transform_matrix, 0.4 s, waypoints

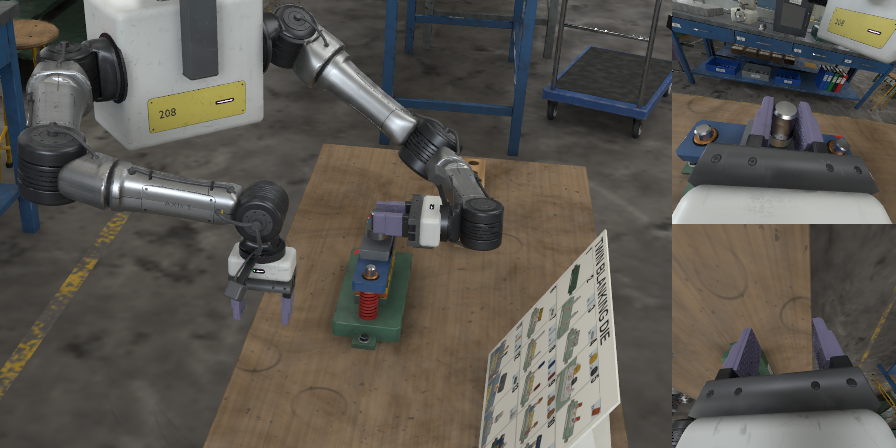R 614 -154 129, 0 0 -100, -66 -75 0, 64. L 522 134 168, -67 -74 -4, -74 67 0, 27. Base. Camera 1745 -788 1003, -72 49 -49, 55 84 3
right matrix: 0.747 -0.665 0.002 0.614 -0.665 -0.747 0.001 -0.154 0.001 -0.002 -1.000 0.129; gripper: 0.064
left matrix: -0.024 -0.743 -0.669 0.522 -0.027 0.669 -0.743 0.134 0.999 0.001 -0.036 0.168; gripper: 0.027
base: 0.000 0.000 0.000

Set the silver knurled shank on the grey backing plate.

right matrix: 0.747 -0.665 0.003 0.615 -0.665 -0.747 0.000 -0.155 0.002 -0.002 -1.000 0.129
left matrix: -0.030 -0.744 -0.668 0.522 -0.035 0.669 -0.743 0.133 0.999 0.001 -0.046 0.167; gripper: 0.046
